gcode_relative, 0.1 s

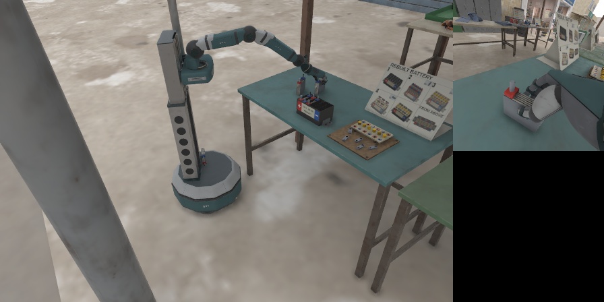R 857 22 917, 29 41 -87, 83 -56 1, 22, tips 16 29 124, 22 66 125, 3 65 125. Base. Camera 293 -1965 1919, -4 79 -61, 100 -1 -9

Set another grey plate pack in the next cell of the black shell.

G91 G1 X-0.1 Y0.3 Z0.0 A-1.2 B0.9 C1.3 S7.0
